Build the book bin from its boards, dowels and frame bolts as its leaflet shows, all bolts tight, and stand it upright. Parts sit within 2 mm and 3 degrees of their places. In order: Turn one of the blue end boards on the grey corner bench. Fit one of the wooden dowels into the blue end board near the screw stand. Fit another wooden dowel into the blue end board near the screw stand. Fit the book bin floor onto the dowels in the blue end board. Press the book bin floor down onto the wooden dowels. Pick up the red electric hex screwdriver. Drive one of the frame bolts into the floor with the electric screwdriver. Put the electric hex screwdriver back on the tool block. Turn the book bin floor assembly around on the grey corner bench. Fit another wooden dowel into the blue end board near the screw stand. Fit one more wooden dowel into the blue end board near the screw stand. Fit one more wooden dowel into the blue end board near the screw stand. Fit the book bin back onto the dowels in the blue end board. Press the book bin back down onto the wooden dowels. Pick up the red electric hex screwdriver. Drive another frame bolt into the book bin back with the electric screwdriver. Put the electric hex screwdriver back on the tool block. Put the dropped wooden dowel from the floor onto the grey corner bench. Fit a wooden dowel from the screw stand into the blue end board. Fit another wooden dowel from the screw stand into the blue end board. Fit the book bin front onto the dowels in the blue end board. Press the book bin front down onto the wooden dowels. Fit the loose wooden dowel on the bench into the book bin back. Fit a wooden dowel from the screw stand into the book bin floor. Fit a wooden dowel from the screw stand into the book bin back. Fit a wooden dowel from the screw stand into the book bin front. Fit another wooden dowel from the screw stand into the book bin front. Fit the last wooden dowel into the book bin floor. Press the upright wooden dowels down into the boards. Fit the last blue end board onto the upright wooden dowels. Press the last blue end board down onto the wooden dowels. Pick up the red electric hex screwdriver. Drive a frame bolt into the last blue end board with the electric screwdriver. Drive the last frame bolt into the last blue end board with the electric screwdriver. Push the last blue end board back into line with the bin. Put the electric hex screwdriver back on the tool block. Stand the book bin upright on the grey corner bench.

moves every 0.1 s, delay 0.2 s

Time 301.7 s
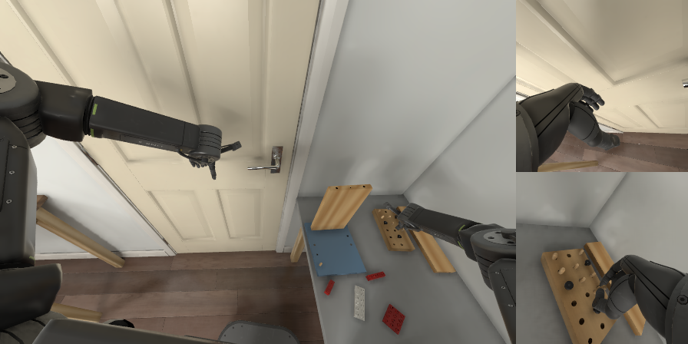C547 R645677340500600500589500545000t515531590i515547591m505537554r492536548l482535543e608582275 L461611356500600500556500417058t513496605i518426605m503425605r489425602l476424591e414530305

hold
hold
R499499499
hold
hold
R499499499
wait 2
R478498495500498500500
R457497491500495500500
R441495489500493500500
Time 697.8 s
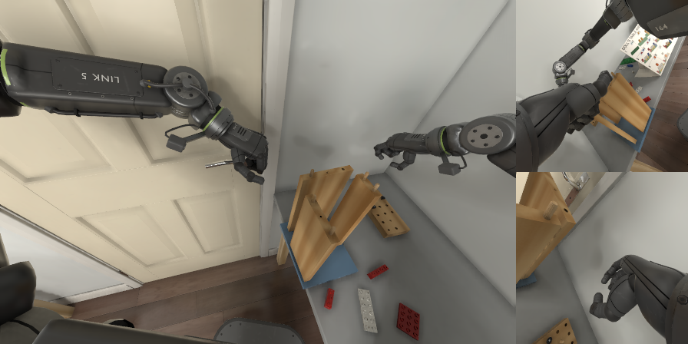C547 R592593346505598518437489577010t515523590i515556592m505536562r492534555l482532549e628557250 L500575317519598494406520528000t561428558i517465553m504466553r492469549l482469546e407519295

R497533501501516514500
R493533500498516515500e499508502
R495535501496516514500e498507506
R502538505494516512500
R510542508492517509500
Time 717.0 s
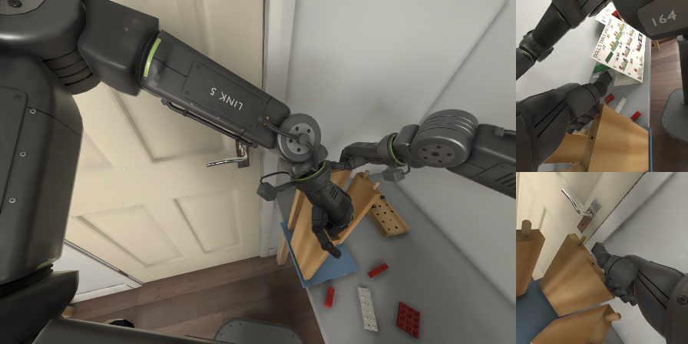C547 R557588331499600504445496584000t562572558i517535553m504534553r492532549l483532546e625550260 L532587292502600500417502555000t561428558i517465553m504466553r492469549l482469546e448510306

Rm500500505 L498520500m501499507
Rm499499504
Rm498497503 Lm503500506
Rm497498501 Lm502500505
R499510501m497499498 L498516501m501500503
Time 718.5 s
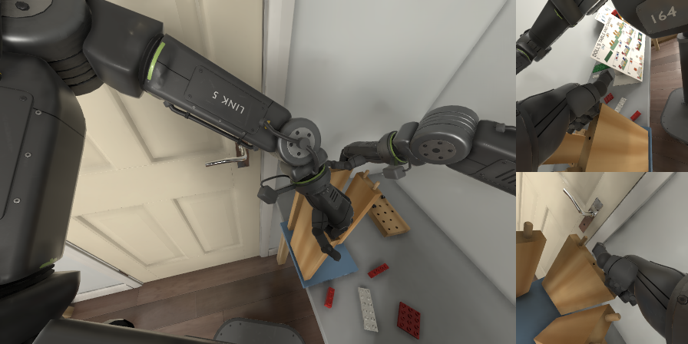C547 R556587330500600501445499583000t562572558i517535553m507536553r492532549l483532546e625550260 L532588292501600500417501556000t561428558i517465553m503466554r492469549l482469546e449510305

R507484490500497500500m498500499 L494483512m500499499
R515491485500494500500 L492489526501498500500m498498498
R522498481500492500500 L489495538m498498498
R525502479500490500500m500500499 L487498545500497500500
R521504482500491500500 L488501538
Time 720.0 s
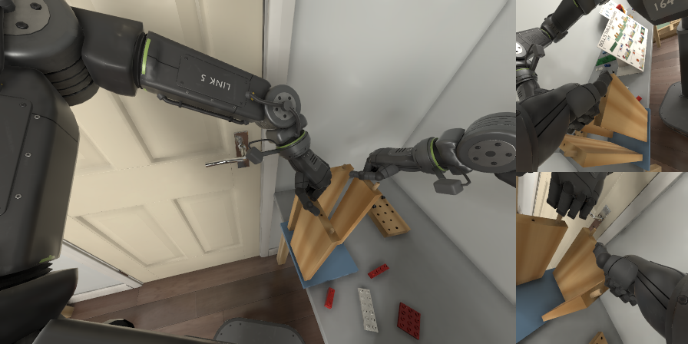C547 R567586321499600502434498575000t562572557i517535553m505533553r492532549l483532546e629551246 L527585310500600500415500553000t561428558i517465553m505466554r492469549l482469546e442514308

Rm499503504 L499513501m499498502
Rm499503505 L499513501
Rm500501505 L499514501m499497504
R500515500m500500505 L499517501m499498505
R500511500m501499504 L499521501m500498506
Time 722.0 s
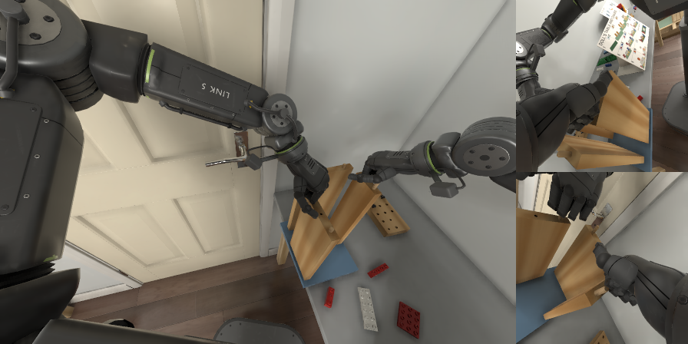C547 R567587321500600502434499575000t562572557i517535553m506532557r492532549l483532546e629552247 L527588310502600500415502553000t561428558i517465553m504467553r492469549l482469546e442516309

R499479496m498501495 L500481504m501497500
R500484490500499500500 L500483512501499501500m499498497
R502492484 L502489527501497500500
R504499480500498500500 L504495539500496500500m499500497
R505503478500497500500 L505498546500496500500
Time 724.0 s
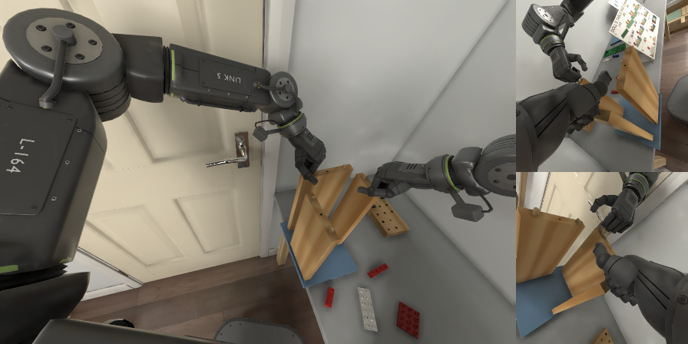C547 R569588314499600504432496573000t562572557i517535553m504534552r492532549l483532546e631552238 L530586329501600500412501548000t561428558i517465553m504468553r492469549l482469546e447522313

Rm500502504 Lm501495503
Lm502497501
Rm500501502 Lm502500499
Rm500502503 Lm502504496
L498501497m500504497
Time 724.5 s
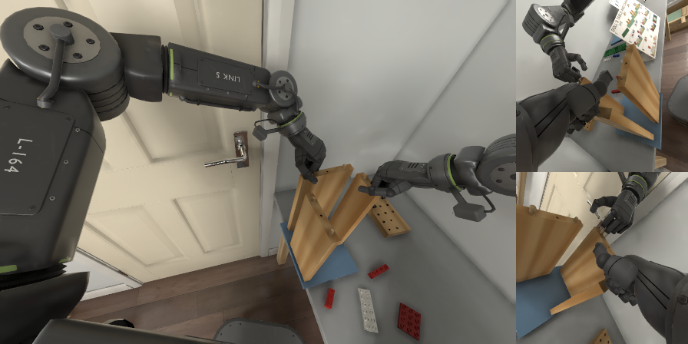C547 R569587313498600505432496573000t562572557i517535553m504536556r492532549l483532546e630552236 L529586329501600500412501548000t561428558i517465553m505463556r492469549l482469546e446521311

Rm500502503 L497505496500500501500
Rm500502503 L497509496m497501500
L497513496m496500501
Rm500502503 L497517497m496500502
L496521497m497498505
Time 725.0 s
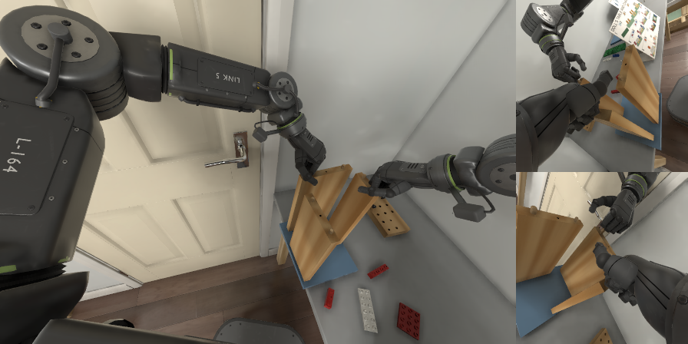C547 R569588313499600504432496573000t562572557i517535553m504538560r492532549l483532546e630552236 L529586328501600500412501548000t561428558i517465553m505467552r492469549l482469546e446521311

Rm500502502 L496520498500501502500m500497506
Rm500502502 Li500500503m503497506
Rm500502503 Li499501504m504497507
Rm500502503 Li499501506
Rm500502503 Li499501507m503499506
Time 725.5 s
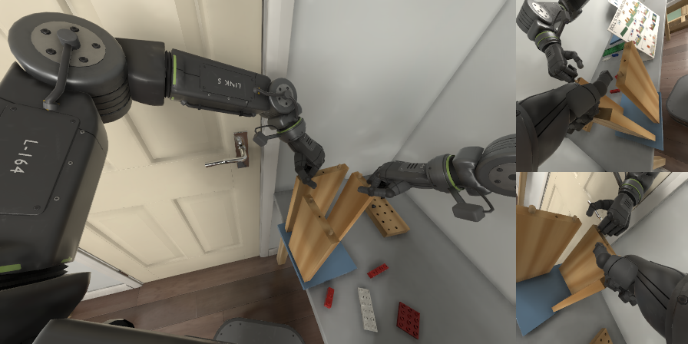C547 R569588313499600505432496573000t562572557i517535553m504541562r492532549l483532546e630552237 L529589329501600500412501548000t561428558i517464552m503466553r492469549l482469546e446523313

Rm500502503 Li500501506m502501503
Rm500503503 Li501500505m501503500
Li502499502m498505497
Rm500503503 Li502498500m497505495
Li502497499m496504495
R498502500m500503503 L497508499i501497500m496503494
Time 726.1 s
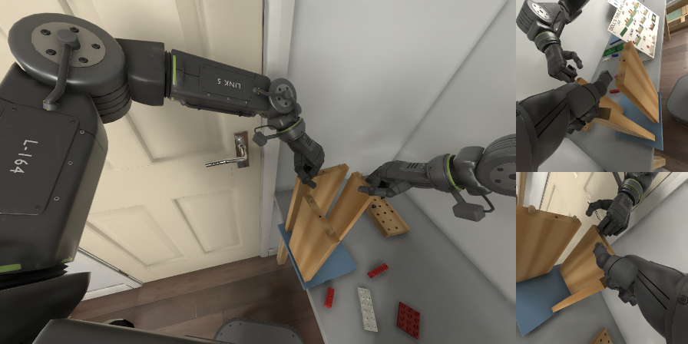C547 R569588314499600505432496573000t562572557i517535553m504543565r492532549l483532546e631552237 L529589329501600500412501548000t561428558i517466555m507466556r492469549l482469546e446523313

R498502499 L496502499i499498502m496501495
R498500499m500503503 L496496500i497499505m498499497
R497496499 L496492500i497500507m501497500
R497490499m500503503 L498488499i497501506m504496504
R497484498 L498483498i499502502m504496505
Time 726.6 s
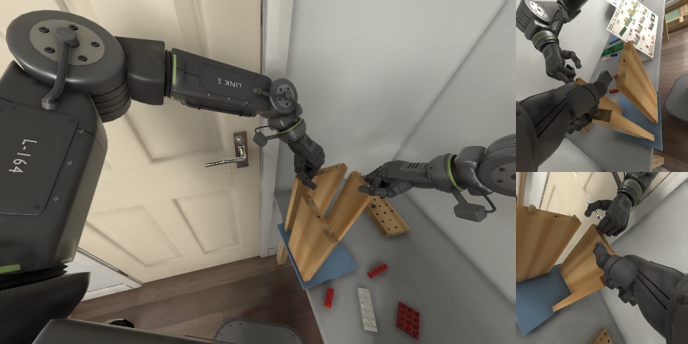C547 R569587313498600505432495573000t562572557i517535553m504546566r492532549l483532546e630552236 L529589328499600500412500548000t561428558i518463553m502468550r492469549l482469546e446522312

R499479498m500502501 L499479498i501502498m502499504
R499478498 L500478498i502501496m500501501
R499483499 L500483499
Li501500498
Li500500499
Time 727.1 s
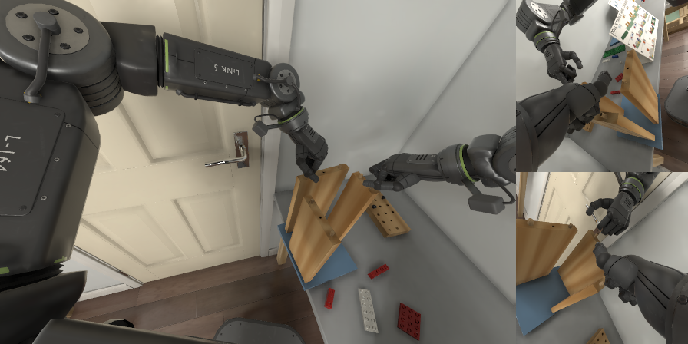C547 R569581312499600504432496573000t562572557i517535553m504549569r492532549l483532546e630551236 L529582327500600500412499548000t561428558i517465556m505465555r492469549l482469546e446518310

R499499499 L498499499
hold
hold
hold
hold
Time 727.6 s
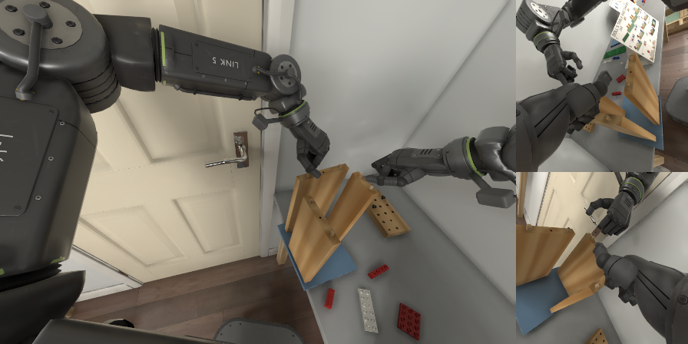C547 R569579312499600504432496573000t562572557i517535553m504550570r492532549l483532546e630550237 L529579327499600500412500548000t561428558i517465554m505466554r492469549l482469546e446517309

L498500499
hold
L498500499
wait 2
L492508498
L486516498
L487519498
L492516498
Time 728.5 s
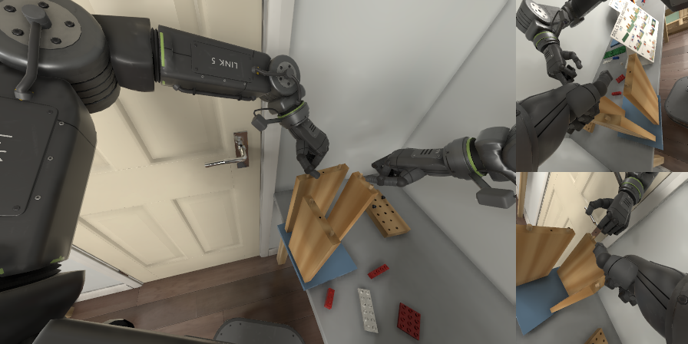C547 R569579312499600504432496573000t562572557i517535553m504550570r492532549l483532546e630550237 L529580327499600500412500548000t561428558i517465554m505466554r492469549l482469546e445518309

L497513499
L499511499
L499510499
L498512499m499501500
L498516500
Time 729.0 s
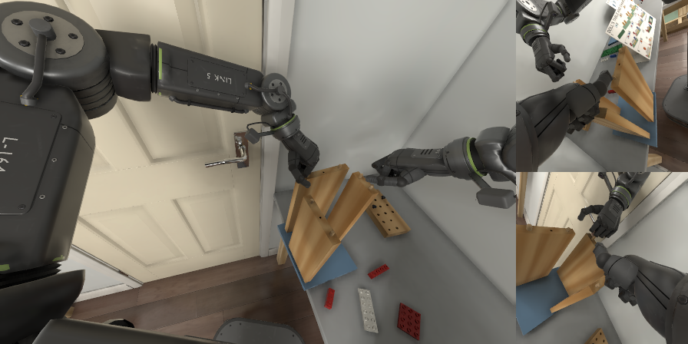C547 R569579312499600504432496573000t562572557i517535553m504550570r492532549l483532546e630550237 L525587327500600500412500548000t561428558i517465554m505466554r492469549l482469546e443520310

L498519500m498501501
L497519500m499499502
Lm499497503
L499500501500500500500
hold
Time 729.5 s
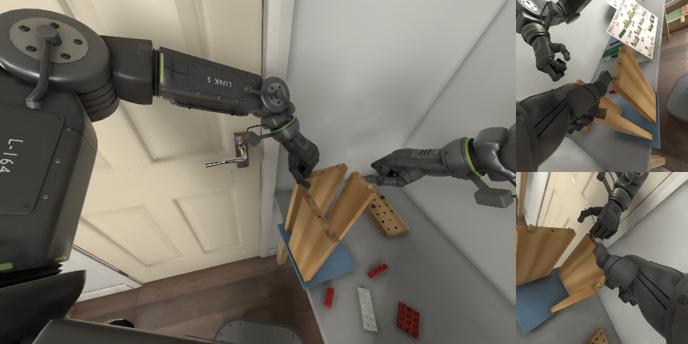C547 R569579313499600504432496573000t562572557i517535553m504550570r492532549l483532546e630551238 L526588328502600501412501548000t561428558i517465554m504468552r492469549l482469546e442522312

hold
hold
Lm500498502
L500499498
L499494499m500498502
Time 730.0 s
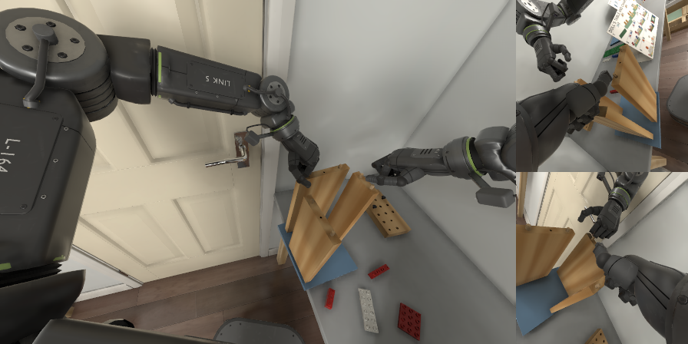C547 R569579312499600504432496573000t562572557i517535553m504550570r492532549l483532546e631550237 L526587327503600500412502548000t561428558i517465554m503465555r492469549l482469546e442521311

L499486498m500498502
L502474497
L505466495
L508466494
L509471494
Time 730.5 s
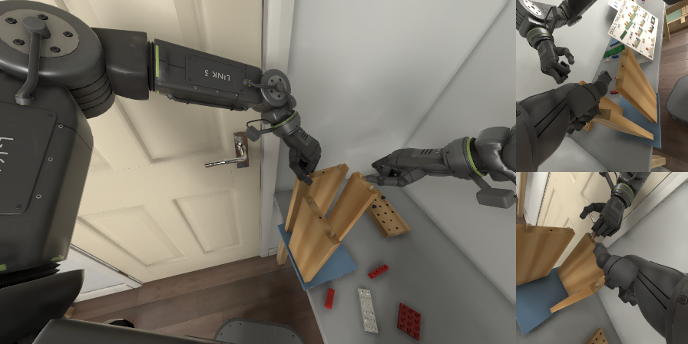C547 R569579312499600504432496573000t562572557i517535553m504550570r492532549l483532546e630550237 L526583327502600500412501548000t561428558i517465554m503462557r492469549l482469546e442519310

L506482496
hold
hold
hold
hold
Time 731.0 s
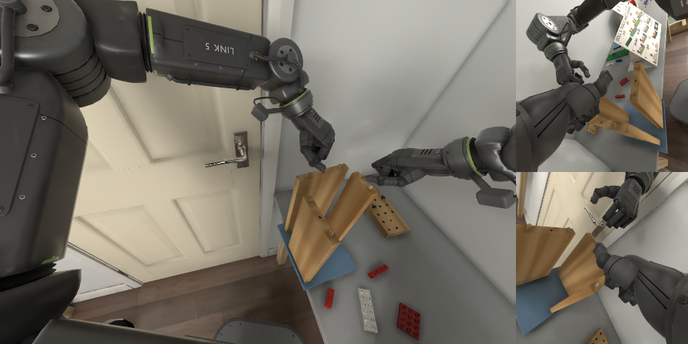C547 R569579312499600504432496573000t562572557i517535553m504550570r492532549l483532546e630550237 L530573326502600501412501548000t561428558i517465554m503462557r492469549l482469546e444515308

L499499498
R499495499e500495501 L499495498e501496501
R499489499e500489501 L499489498e501490501
R499481499e500481501 L499482499e501482501
R498475499e500476501 L498475499e501477500
R498469499e500474502 L498469499e501474499
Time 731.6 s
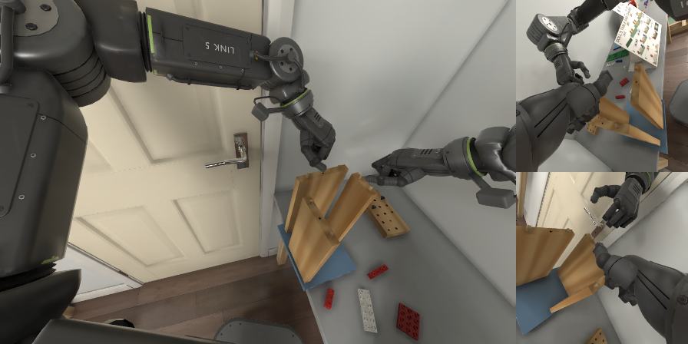C547 R569579312499600504432496573000t562572557i517535553m504550570r492532549l483532546e630551237 L530573325502600500412501548000t561428558i517465554m503462557r492469549l482469546e444515307

R499469499e500475502 L498469499e501474499
R499471499e500475502 L499471499e501475500
R499474499e500475501 L499474499e502476501
R499476499e500475501 L499476499e501477501
R499475499e500476501 L499476499e501477501
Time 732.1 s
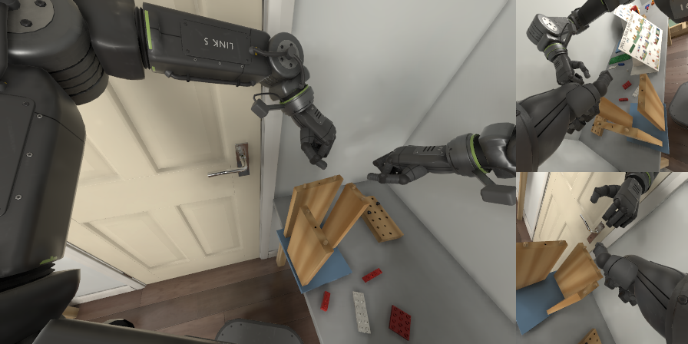C547 R569577312499600504432496573000t562572557i517535553m504550570r492532549l483532546e630549237 L530571325502600500412501548000t561428558i517465554m503462557r492469549l482469546e444513307

R498474499e500475501 L499475499e501476501
R498474498e500474501 L499474499e501475501
R498474498e500473501 L499473499e501475501
R499474499e500474501 L498473499e501475501
R499473499e500474501 L498473498e501475501
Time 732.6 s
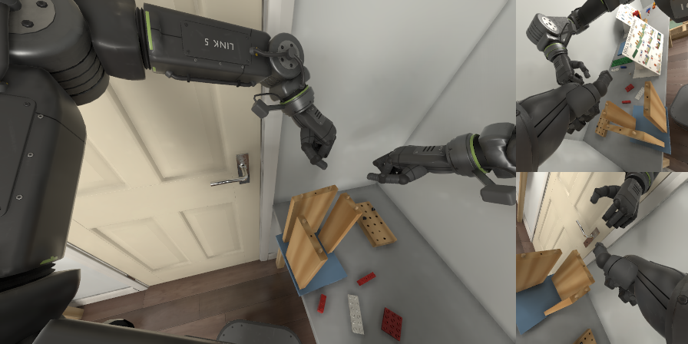C547 R569577312499600504432496573000t562572557i517535553m504550570r492532549l483532546e630550237 L530571325502600500412501548000t561428558i517465554m503462557r492469549l482469546e444514307

R499473499e500474501 L498474499e501475501
R499475499e500474501 L499476499e501476501
R499480499e500476500 L499480499e502478502
R498487499e500483500 L499486498e502484502
hold
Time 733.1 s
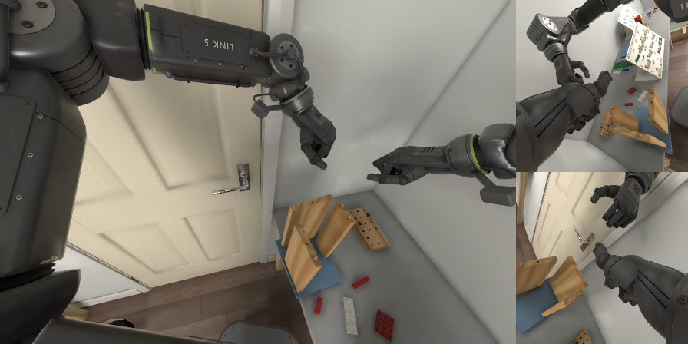C547 R569577312499600504432496573000t562572557i517535553m504550570r492532549l483532546e630550237 L530571325502600500412501548000t561428558i517465554m503462557r492469549l482469546e444514307

hold
R499498499 L498499499
hold
hold
hold
Lt513517511i500503504m501504502r500502505l502502504
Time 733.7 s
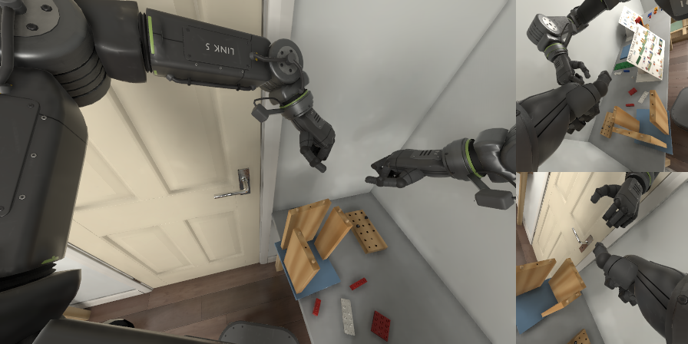C547 R569579312499600504432496573000t562572557i517535553m504550570r492532549l483532546e630551237 L530573325502600500412501548000t561428558i517465554m503462557r492469549l482469546e444515307

Lt522533512i501502505m502505501
Lt518531511i501499509m501505501r500502505l501502504
Lt512533508i501498509m501504502r500502503
Lt505531505i500497509m500503503r500502502
Lt502530503i500496509m500503504
Lt498522503i500495509m500502503
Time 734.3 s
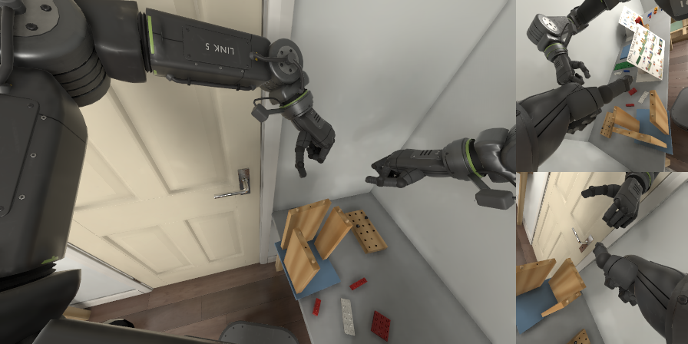C547 R569579312499600504432496573000t562572557i517535553m504550570r492532549l483532546e630551237 L530573325502600500412501548000t582460571i518466562m504468559r492471555l484471550e444515307

Lt497512503i500494509
Lt498505502i500493509
Lt496503503i500492508
Lt487505511i500492508l501500500
Lt485506513i500494507
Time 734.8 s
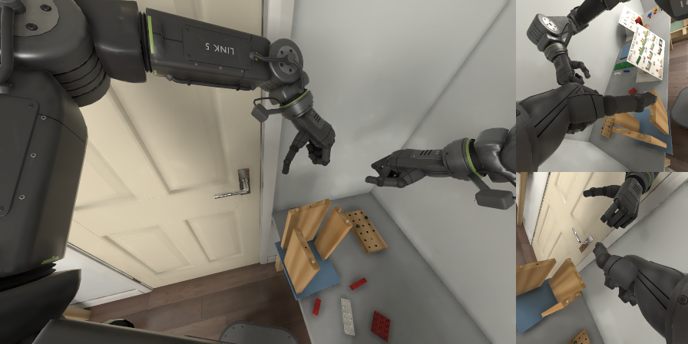C547 R569579312499600504432496573000t562572557i517535553m504550570r492532549l483532546e630551237 L530573325502600500412501548014t582491577i518459576m505471564r492472556l483471551e444515307

Lt484505512i500496505
Lt481504511i500497505
Lt479503510i499497504 B499499495
Lt478502509i500497504 B497499487
Lt477501507i500497504 B495498479
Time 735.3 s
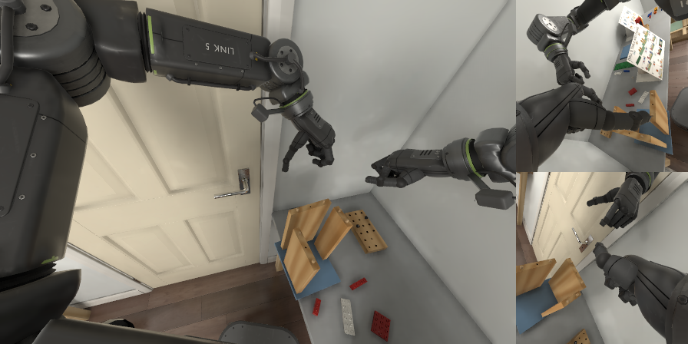C547 R569579312499600504432496573000t562572557i517535553m504550570r492532549l483532546e630551237 L530573325502600500412501548025t565498591i518450586m505471564r492473556l483471551e444515307

Lt476500505i500497504 B494497470
Lt476499504i500497504 B492496462
Lt479498502i500497504 B490495454
Li500497504 B488494447
Li500497504 B487494440
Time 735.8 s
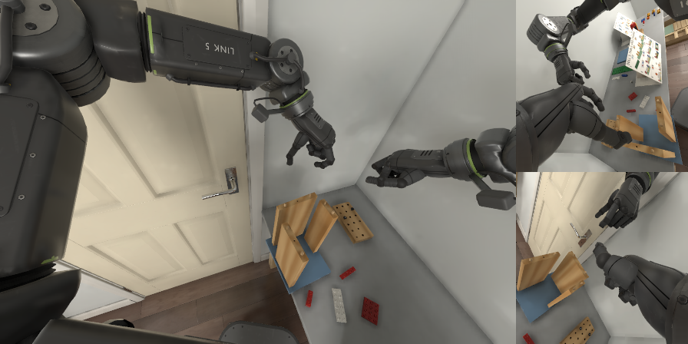C547 R569579312499600504432496573000t562572557i517535553m504550570r492532549l483532546e631551236 L530573325502600500412501548030t526501604i518445594m505471564r492473556l483471551e444514307

Li500496503 B486493434
Li500496503 B485493430
Li500495503 B484493426
Li500496503 B483493422
Li500495503 B482492420
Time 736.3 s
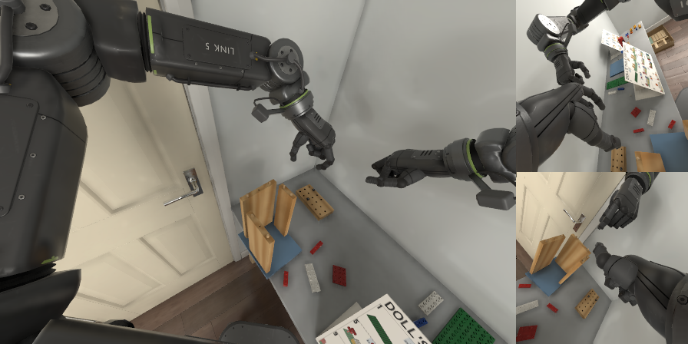C547 R569579312499600504432496573000t562572557i517535553m504550570r492532549l483532546e630551236 L530573325502600500412501548031t513498605i518439599m505471564r492473556l483471551e444514307

Li500495502 B482492419
Li500495502 B482492418
Li500494502 B482492419
Li500495502 B483492421
Li500494501 B483493424
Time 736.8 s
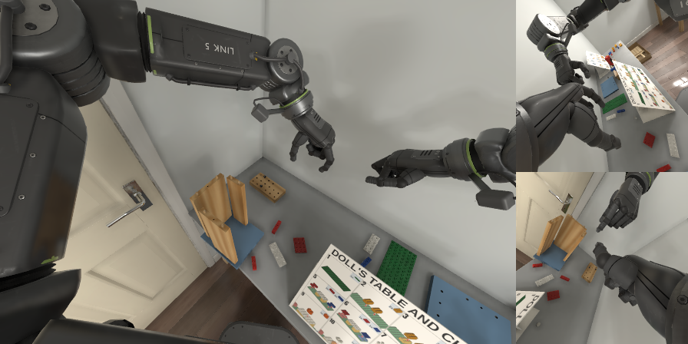C547 R569579312499600504432496573000t562572557i517535553m504550570r492532549l483532546e630551236 L530573325502600500412501548035t513498605i518431604m505471564r492473556l483471551e444514307

Li500495501 B484493427
Li500496500 B485493432
B487493437
B488494443
B489495450
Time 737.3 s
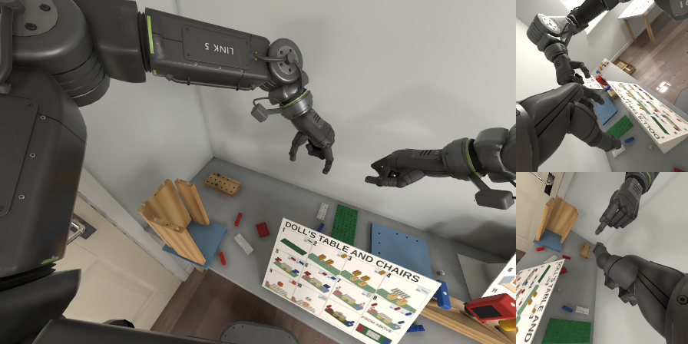C547 R569579312499600504432496573000t562572557i517535553m504550570r492532549l483532546e631551233 L529573325502600500412501548039t513499605i518423606m505471564r492473556l483471551e446514308

B491496458
B493497466
B494497475
B496498483
B498499492
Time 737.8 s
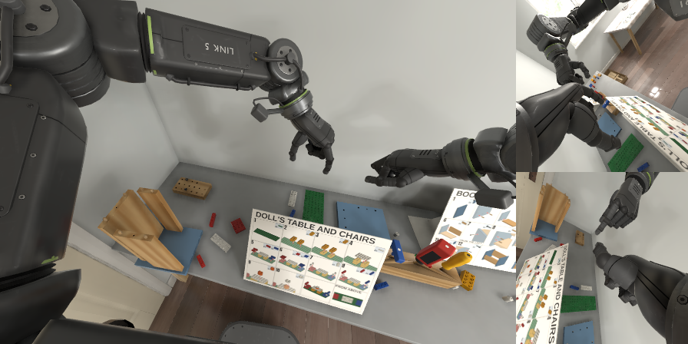C547 R568579312499600504432496573000t562572557i517535553m504550570r492532549l483532546e630551237 L529573326502600501412501548040t513499605i518422605m505471564r492473556l483471551e443515308

B500499495
B502498491
B503497482
B504496473
B505494465
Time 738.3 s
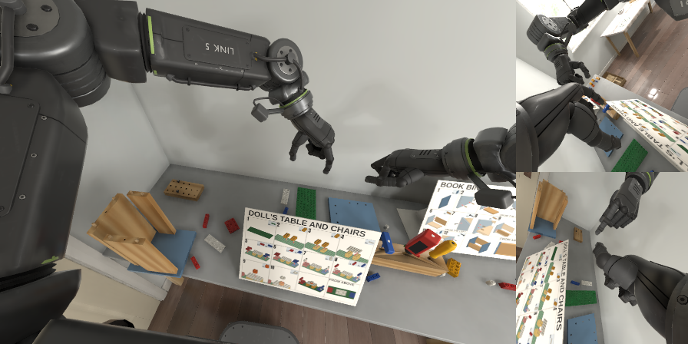C547 R569579312499600504432496573000t562572557i517535553m504550570r492532549l483532546e631551237 L530573326502600500412501548040t513499605i518422605m505471564r492473556l483471551e444515308

B506492457
B508491449
B509490442
B509489437
B509488432
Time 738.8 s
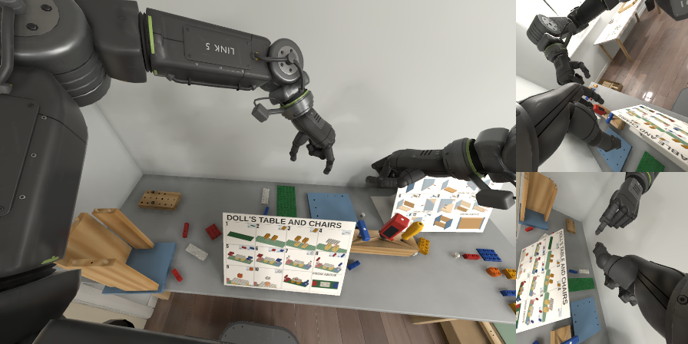C547 R569579312499600504432496573000t562572557i517535553m504550570r492532549l483532546e631551237 L530573325502600501412501548040t513499605i518422605m505471564r492473556l483471551e444515308

B510487427
B511487423
B511486421
B511485419
B512485419
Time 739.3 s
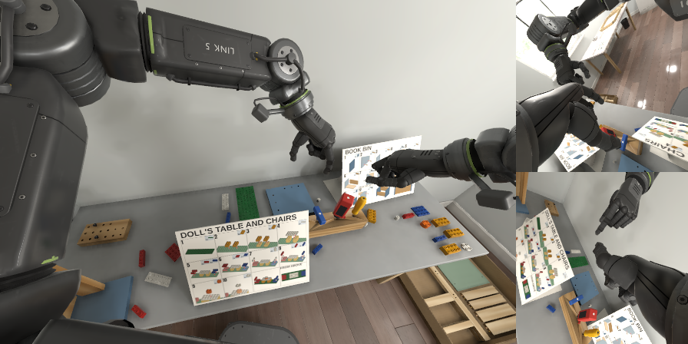C547 R569579312499600504432496573000t562572557i517535553m504550570r492532549l483532546e630551236 L530573325502600500412501548040t513499605i518422605m505471564r492473556l483471551e444514307

B512486419
B511486420
B510486422
B510487426
B510488430
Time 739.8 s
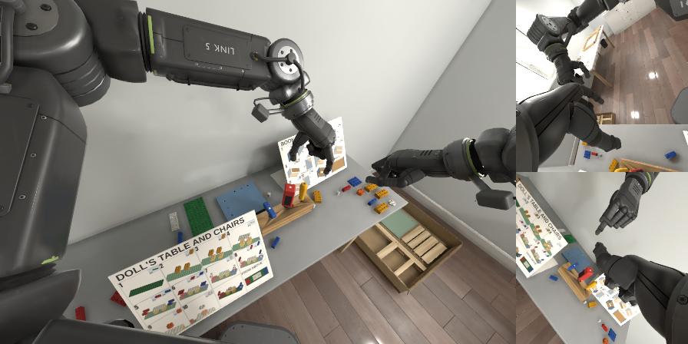C547 R569579312499600504432496573000t562572557i517535553m504550570r492532549l483532546e631551233 L530573325502600500412501548040t513499605i518422605m505471564r492473556l483471551e447514309

B509489435
B509490441
B508491447
B507492454
B505493462
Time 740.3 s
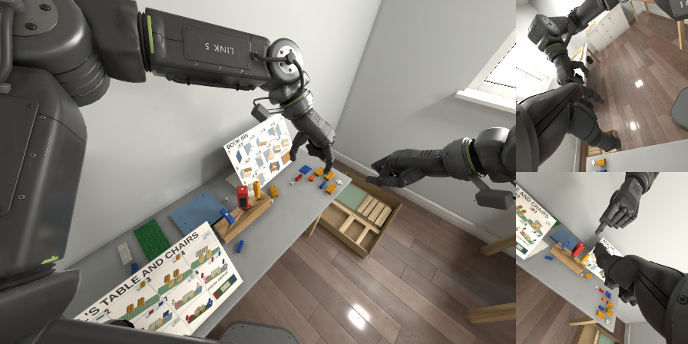C547 R569579312499600504432496573000t562572557i517535553m504550570r492532549l483532546e630551237 L529573325502600500412501548040t513499605i518422605m505471564r492473556l483471551e444514307

B504495471
B503496479
B502498487
hold
hold
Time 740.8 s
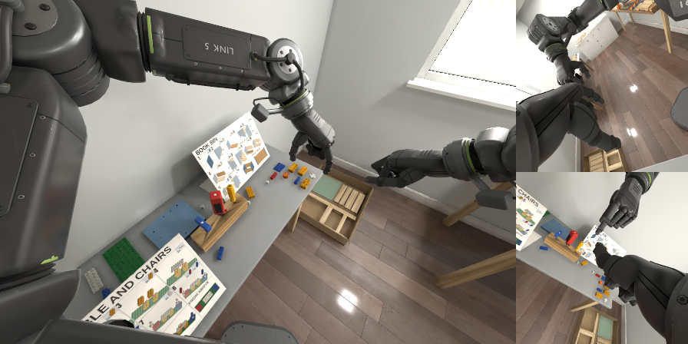C547 R568579312499600504432496573000t562572557i517535553m504550570r492532549l483532546e630551236 L529573325502600500412501548040t513499605i518422605m505471564r492473556l483471551e444514308

hold
hold
hold
hold
hold
